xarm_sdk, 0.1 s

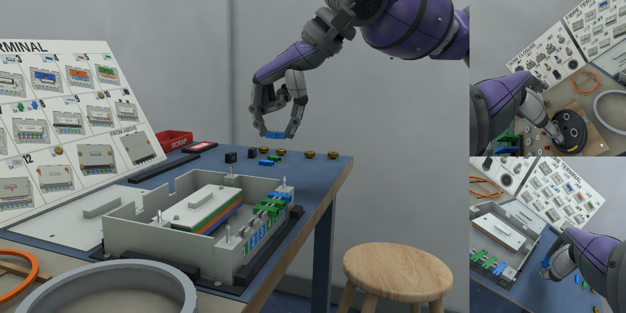R 368 -172 123, 0 0 -100, 100 5 0, 15, tips 15 27 124, 15 69 126, 7 45 63, -10 42 56. L 411 354 255, 0 0 -100, -100 0 0, 96, tips 15 12 123, 21 -106 124, 4 -106 125, -13 -107 122. Base. Camera 155 436 245, 41 -88 -25, -91 -42 -1
right.set_servo_cartesian([367.9, -172.2, 122.6, 179.8, -0.1, 92.9])
right.set_gripper_position(134)
right.move_thumb(14.9, 26.7, 124.3)
right.move_index(15.0, 68.9, 125.6)
right.move_middle(6.6, 44.7, 63.1)
right.move_ring(-10.0, 42.2, 56.3)
left.set_servo_cartesian([410.8, 354.0, 254.9, -180.0, 0.0, -90.0])
left.set_gripper_position(850)
left.move_thumb(15.0, 12.0, 123.1)
left.move_index(21.1, -105.7, 124.2)
left.move_middle(3.9, -106.2, 125.3)
left.move_ring(-12.6, -106.9, 121.5)
base.move(0.0, 0.0, 0.0)

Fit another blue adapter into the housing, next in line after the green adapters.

right.set_servo_cartesian([368.5, -173.2, 122.2, 179.8, -0.2, 92.9])
right.set_gripper_position(0)
right.move_thumb(15.9, 36.6, 121.9)
right.move_index(16.3, 59.0, 123.5)
right.move_middle(6.6, 44.7, 63.0)
right.move_ring(-10.0, 42.3, 56.2)
left.set_servo_cartesian([411.5, 352.9, 255.0, -180.0, 0.1, -90.0])
base.move(-0.1, 23.3, 0.0)
